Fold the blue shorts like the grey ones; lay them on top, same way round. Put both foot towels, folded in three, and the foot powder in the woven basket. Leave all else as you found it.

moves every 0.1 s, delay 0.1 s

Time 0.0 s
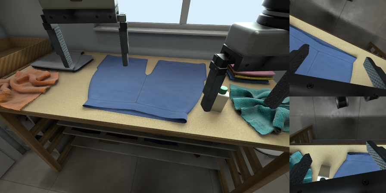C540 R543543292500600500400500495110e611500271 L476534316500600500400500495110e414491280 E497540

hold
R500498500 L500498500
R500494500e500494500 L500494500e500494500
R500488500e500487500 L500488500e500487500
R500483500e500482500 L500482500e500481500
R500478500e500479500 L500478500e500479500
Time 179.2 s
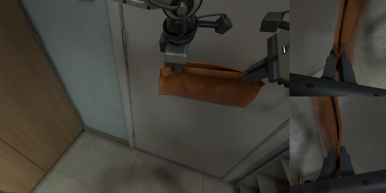C542 R570554325486584552526452584010e621511239 L528554340521588543473547416009e446492311 E518542

B517499438
R501500500500501500500 B518499434
B520499430
B521499426
L500500500 B522498422
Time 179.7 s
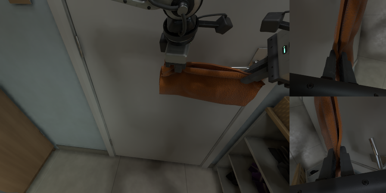C542 R570554325486584552527452584010e620511241 L528554340521588543473547416009e443492308 E518542

B522498419
R501500499 B523498417
B523498416
L500500500 B524498415
B524498415
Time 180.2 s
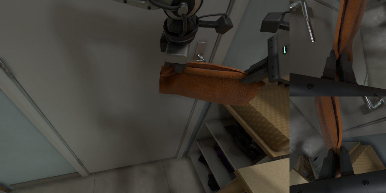C542 R570554325486584552527452584010e621511239 L528554340521588543473547416009e446492311 E518542

B524499415
B523499416
R500499499500501500500 B522498418
B522498420
B522498423
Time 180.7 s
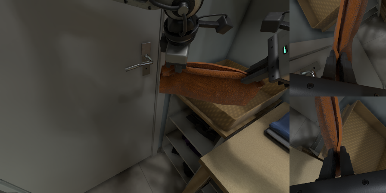C542 R570554325487584552527452584010e621511239 L528554340521588543473547416009e446492311 E518542

B521499426
B519499430
R500500500 B518499435
B517499440
L499500500 B515499446
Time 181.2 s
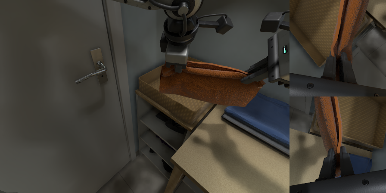C542 R570554325487584552527452584010e620511240 L528554340521588543473547416009e444492309 E518542

B513499451
B512499457
R500499500 B510500464
L499500501 B508500471
R499499500 B506500478
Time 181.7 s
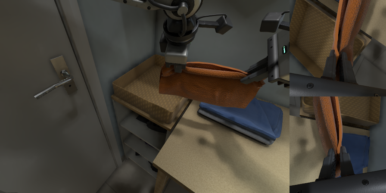C542 R570554325487584552527452584010e620511240 L528554340521588543473547416009e445492310 E518542

B504500485
R499500501 L499500500 B502500493
R499500500
hold
hold
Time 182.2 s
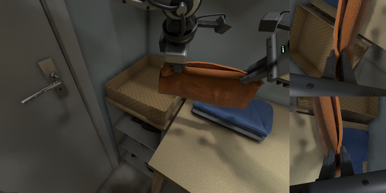C542 R570554326487584552527452584010e621511239 L528554340521588543473547416009e445493311 E518542

hold
R500500500 L500500500500500500500
hold
hold
hold
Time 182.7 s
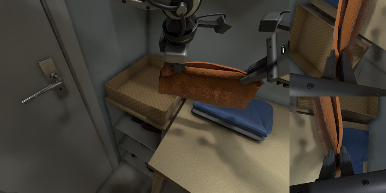C542 R570554326487584552527452584010e621511239 L528554340522588543474547416009e445493311 E518542

R499500508500501500500 L500500509500501500500
R499500516501503500500 L499500519501502500500
R498500523501504500500 L499501528501504500500
R498500527501504500500 L500500532502504500500
R498500530501504500500 L499500535502504500500
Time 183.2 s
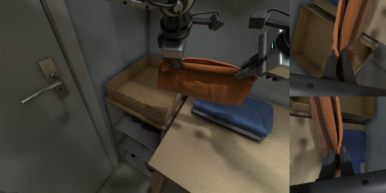C542 R569554334489584554530451582010e617510246 L528554351524587543471549418009e445496313 E518542

R498500531502505500500 L499500537502505500500
R496500532502505500500 L498501538502505500500
R495500532502505500500 L497500538502505499500
R494501530503505499500 L496500536503505499500
R493500528503504499500 L494501534503505499500
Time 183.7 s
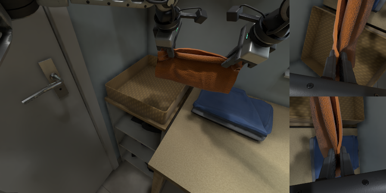C542 R567554353495582557537448577010e608510259 L526555373529585544464552423009e446504317 E518542

R491501527503504498500e481497518 L493501532504505499500
R489502526504504498500 L492502532504504498500
R488503526505504497500 L490503532505504498500
R487504526506504497500 L489504532506504497500
R485505526507505496500 L489505532507504497500
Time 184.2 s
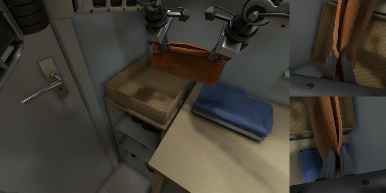C542 R561556366502578563539442571010e597510270 L522556388535581547461558429009e445511319 E518542

R484505526507505496500 L488505532507504496500
R484505525506504497500 L486505530506504496500
R483506523506503497500 L485505527506503497500
R483506519505503497500 L484505523506502498500
R483505516504502498500 L483505520504502498500
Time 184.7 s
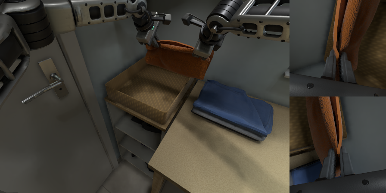C542 R552559378511571570540432562010e584513279 L515559403542573553460568438009e442519321 E518542

R483505514503501499500 L482505517503501498500
R484506513 L481505515
R484505512502500499500 L480505514502500499500
R484504511 L479505514502500499500
R485505510 L480505514
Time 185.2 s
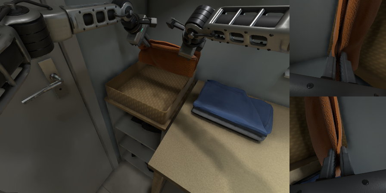C542 R543562386512568572539430559010e572517284 L505562411545571555461571441009e439524322 E518542

R488504509501501499500 L481505513
R491504508 L484504511501499500500
R494503506501501499500 L486503509502499500500
R498501502 L491501506
hold
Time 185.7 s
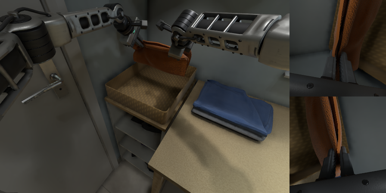C542 R537563390513567573539428558010e564521286 L499564416546570556462572442009e439527322 E518542

hold
L496500502
hold
hold
hold
hold
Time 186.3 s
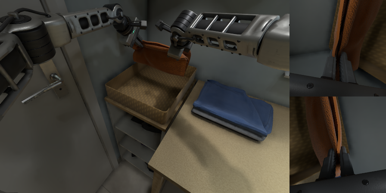C542 R536563390513567574539428558010e564521286 L499564416546569556462572442009e439527322 E518542

hold
R505504499 L498503501500499500500
R505509499 L500507500
R505513499 L502512499500499501500
R504514499499500500500 L503514498
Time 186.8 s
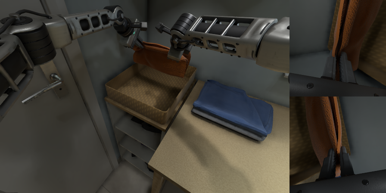C542 R537567390513567573539428558010e564522286 L500567415545570555462571441009e439528322 E518542

R504515499 L503515498e500501500
R503516499499500501500 L502516498499500501500
R501517499 L502516498
R501518499499501500500 L501518499
R500519499499500500500 L500519499499500501500
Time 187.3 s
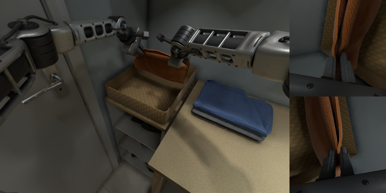C542 R538575389513568572540430559010e564527287 L501576414544571555461570440009e440530322 E518542

R500520499499500501500 L500520500
R501520499498500501500 L501520500499500501500
R500520499498500501500 L500520499499500501500
R499518499498500501500 L499518499499500501500
R499517499498500502500 L499517499498500501500
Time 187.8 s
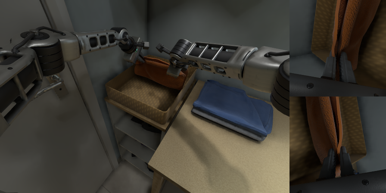C542 R538586389512570570540432561010e563532287 L500586414543573553460568438009e442535323 E518542

R499515498497500502500 L499515498497500502500
R498514496497500502500 L498514496497500502500
R496513494496500503500 L495513494496500503500
R495513491494501504500 L494513492495500504500
R494512490493501504500 L494512491494500504500
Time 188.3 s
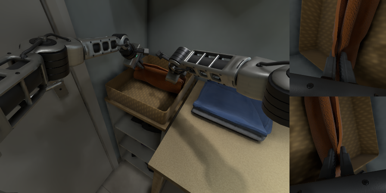C542 R536594386508576564544440566010e562536287 L499594411539579547456561433009e444538323 E518542

R493511489493500504500 L493512489493500504500
R493510489494500505500 L492511489493500504500
R494510489494500504500 L492510489494500504500
R494510489494500504500 L493509489494500504500
R493509489494500504500 L492509489494500504500
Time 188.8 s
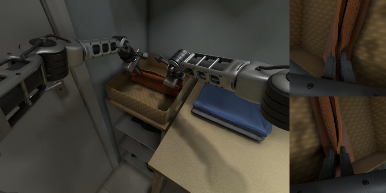C542 R532600380502583556548451572010e563538287 L495600405533587537453549427008e443538322 E518542

R493508488494500504500 L492509489494500504500
R493508487494500504500 L492508488494500504500
R492508487494500504500 L492508487494500504500
R492508488494500504500 L492507488495500504500
R493507488494500503500 L492507489495500504500
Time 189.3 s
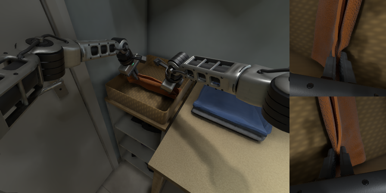C542 R528604375496588548551461576010e564540287 L491604399528592529450540423008e441538322 E518542

R494505489495500503500 L493506490495500503500
R495504491496500502500 L494505491496500503500
R496503493497500502500 L495503493497500502500
R497502496 L497501496
L499500499499500501500
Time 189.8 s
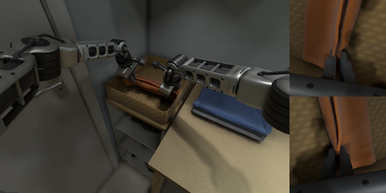C542 R525606371493590543552467579010e565540287 L488606395524594524449533421008e439537322 E518542

L500500500
hold
hold
hold
R499502497497500502500 L498502497497500502500
R497505494494500504500 L496505494495500503500
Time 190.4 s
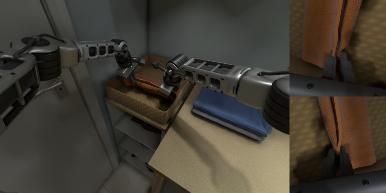C542 R525606371493590542552467579010e565541287 L488606395523594523448532421008e440537322 E518542

R495506492493500504500 L495506492494500504500
R494505491494499503510 L494506491494501504509
R493503489495499503507 L493504490495501503500
R493503488496500503520 L492503488496500503522
R492502487497500502500 L492501487497500502500
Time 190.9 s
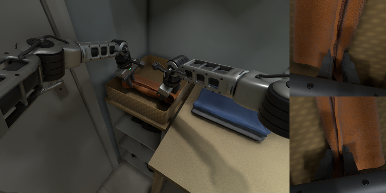C542 R522608366487594533553479582022e565542286 L485609391518597514446522419031e440538322 E518542

R492501487498500501517 L492501487498500502517
R493500490499500501500 L493501489498500501500
R496500493 L495500492
R499496497 L498496497500500500500
R500490500501500499500 L501491500502500499500
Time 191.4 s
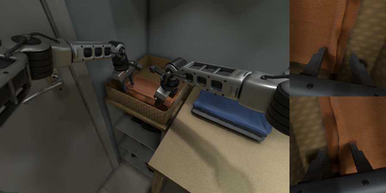C542 R519609360485594531554482582050e568541286 L481609385516598511446518418051e434536321 E518542

R500483502503500498500 L502483502503500498500
R501478502504500497500e503480501 L501477503504500497500
R502474503505500497500e505479500 L502474503505500497500
R503473503505500497500 L502473503505500497500e489484496
R505472501504500497500 L506472501504500497500
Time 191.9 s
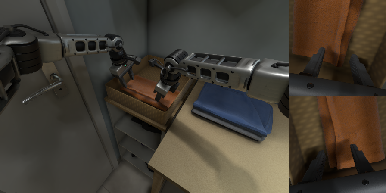C542 R520596362489592538553473581050e570532286 L482597387520596519447527420051e429529320 E518542

R508470499504500497500 L509470498504500497500
R514469495504500498500 L515469495503500498500
R520467492503501498500 L520467492503500498500
R524467490503501498500 L525467489503500498500
R525469488503500498500 L525469487503500498500
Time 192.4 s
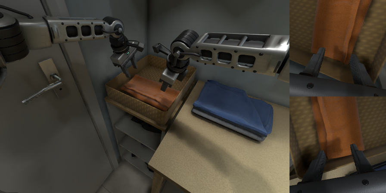C542 R527581359494590543552466578050e580521282 L490582384524594524448534421051e427521319 E518542

R526475486502499498500 L525474486503500498500
R526480485 L526480486
R527486483500499499500 L525486484
R529490481 L524490482500500499500e509489500
R532493477500498499500 L524492479500499498500
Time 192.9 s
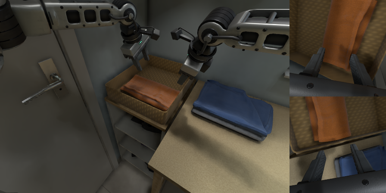C542 R541570351495589546550462578050e595515273 L503570376526593527449537422051e431515318 E518542

R534493474500497499500 L524493477499498498500
R537494472499497499500 L525493474499498498500
R539495470499497499500 L526493472499498498500
R539495469499497499500 L525495471499498498500
R539495470499498499500e527500462 L524496470498498498500
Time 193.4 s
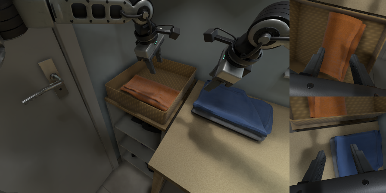C542 R560566336494589546546462580050e613515255 L516567363529592527453538420051e435511318 E518542

R538496471499498499500e524501461 L523495471498497498500
R536496471499497499500 L522496473498497498500
R533497473499497499500 L520497475499498498500
R529497477499498499500 L517497478499498498500e510491498
R524498481499499499500 L514497482
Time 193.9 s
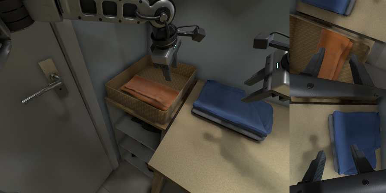C542 R581564320493589544541462583050e624517235 L529564347531591526459538417051e441506318 E518542

R518498485499499499500 L511498486499499499500
R510499492 L506499493
L502499498
hold
hold
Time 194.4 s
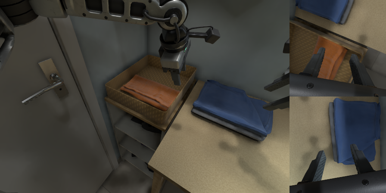C542 R586563315494590543540462584050e626519230 L532564343531591526460537416051e444505317 E518542

E498500
E481504
E452510
E421516
E402520
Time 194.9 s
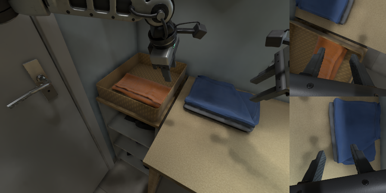C544 R571563328487590542526462589050e624518250 L513563347527591530474537411051e430504307 E509544

E404519
E427514
hold
hold
hold
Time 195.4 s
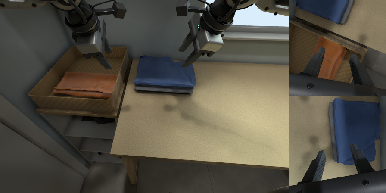C548 R531561347473590535493462592050e609517292 L471562344514591538507537407051e407503278 E488548

hold
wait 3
B496500500
B483500500
B467500500
R501498497 B456500500
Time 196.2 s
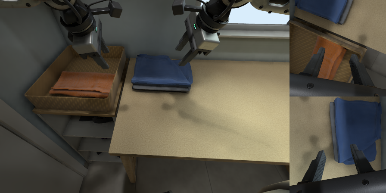C548 R531562347473590534493463593050e609516290 L470562344514592538507537407051e408503275 E488548

B454500500
B461500500
B476500501
B492500499
B501500495
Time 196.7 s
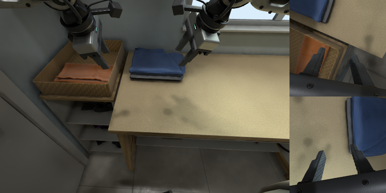C548 R531561347473590535493462592050e608517293 L470561344514591538507538408051e407503278 E488548

B502500489
B500500482
B498500476
R501500500 L501500500 B498500470
B497500464
